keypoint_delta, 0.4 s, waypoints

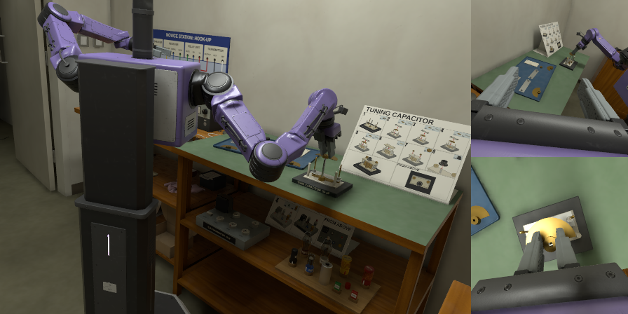R 366 377 1237, 31 91 29, 68 1 -74, 23. L -309 117 1662, 95 19 -24, -24 0 -97, 94. Base. Camera 511, 3 32 95, 100 -9 0

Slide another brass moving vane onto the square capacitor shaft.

R500508502515500483485500517 L500501500 B500500500
